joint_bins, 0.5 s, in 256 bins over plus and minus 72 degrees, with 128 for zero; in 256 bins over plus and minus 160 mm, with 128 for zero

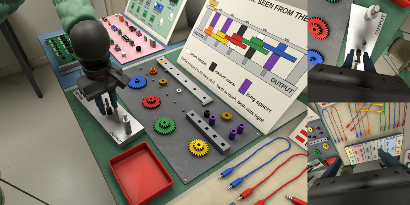R joints 135 67 -109 103 -68 108 -144, 659 -479 282, 0 0 -100, 0 -100 0, 110. L joints 111 34 -100 132 104 -81 14, 515 19 43, 0 0 -100, -99 -17 0, 28. Torso joints 483. Camera 421 -437 485, 34 63 -70, 86 -51 -4

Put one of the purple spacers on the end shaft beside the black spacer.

128 128 128 128 128 128 128 255 134 125 133 120 138 124 128 65 127
